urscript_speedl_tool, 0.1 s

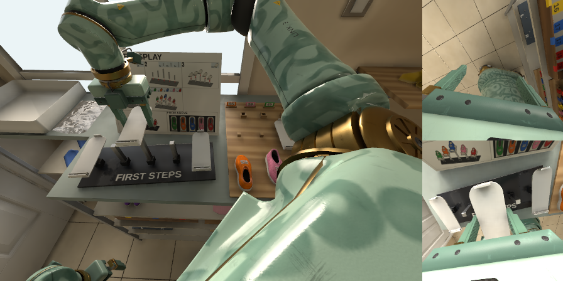R -200 290 318, 1 100 1, 100 -1 4, 57. L -322 638 -23, 0 100 0, 65 0 76, 110. Base. Head -50 49. Camera 1298, 0 76 65, 100 0 0

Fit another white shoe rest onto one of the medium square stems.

speedl(in_tool([-0.008, -0.215, 0.070, 0.00, 0.00, 0.00]), a=5) # right
rq_move(145) # right
speedl(in_tool([0.000, 0.000, 0.000, 0.00, 0.00, 0.00]), a=5) # left
rq_move(0) # left
set_base([0.000, 0.000, 0.00])
set_head([0.00, 0.00])
